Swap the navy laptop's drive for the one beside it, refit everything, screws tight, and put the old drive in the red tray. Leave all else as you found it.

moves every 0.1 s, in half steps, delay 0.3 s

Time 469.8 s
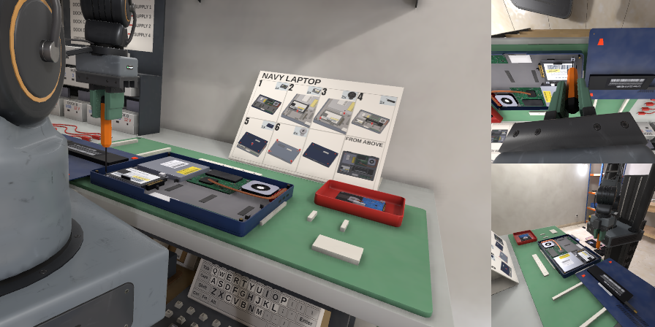C516 R438530407500600500400500509018e446428340

R498500497502376499500
R498500497499376498500
R499500498499376498500
R499500498500378500500
R500500496500378500500
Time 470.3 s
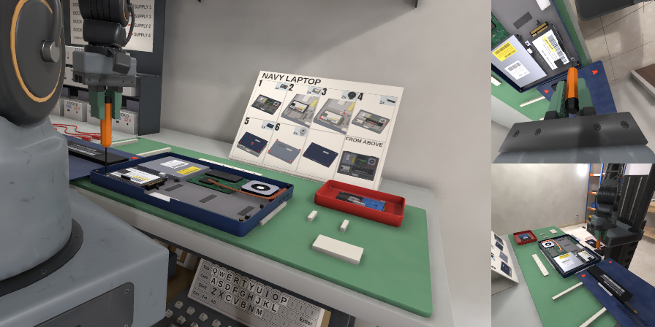C516 R438530406500600500449500414018e445428339

R503498496500376500500
R503500496500376500500
R503500496500378500500
R503500498502378499500
R502500499502386499500
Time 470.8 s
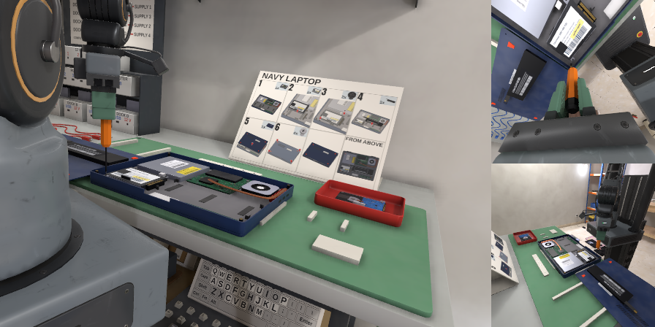C516 R437530405500600500546500411018e445428339

R502504499500426500500
R500508500500478500500
R500508500500544500500
R498504501500594500500
R498506501498620501500
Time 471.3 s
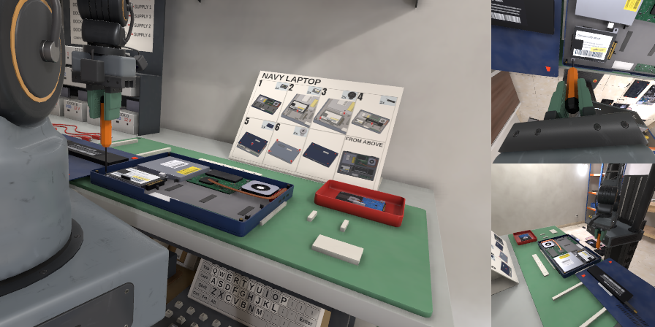C516 R438530405500600500599500489018e446428339

R497506502498624501500
R497506502501626502500
R499506503501626502500
R500506504499626503500
R500506504499624503500
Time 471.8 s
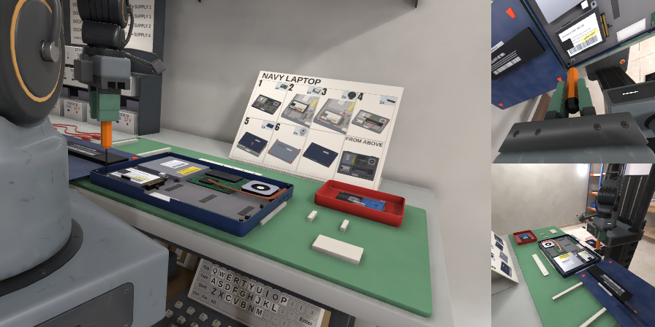C516 R438531405501600500555500416018e445428340

R500506504501624502500
R500506504501626502500
R502506503501626502500
R502506503501626502500
R504506503501626502500
